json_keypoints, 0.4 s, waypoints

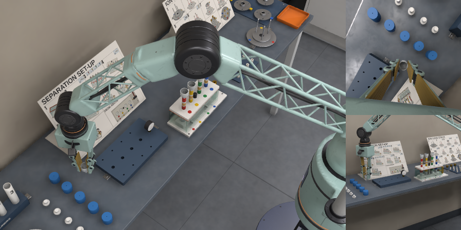R 814 548 70, 0 0 -100, 90 43 1, 29. Camera 30 1064 1492, 37 -50 -78, -80 -60 1
{"arm": {"points": [813.8, 547.3, 189.9, 792.1, 537.1, 69.8, 836.6, 558.2, 70.1]}}

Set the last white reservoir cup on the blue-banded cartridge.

{"arm": {"points": [798.3, 483.5, 319.0, 777.2, 473.1, 199.0, 820.2, 494.0, 199.1]}}
